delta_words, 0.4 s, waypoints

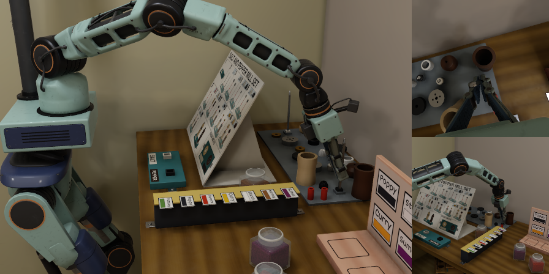R 338 532 1113, 39 92 6, 15 0 -99, 4. Base. Camera 599, 0 36 93, 100 1 0

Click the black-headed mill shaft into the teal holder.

R left 18 up 135 away 6 ccw 5 close 4
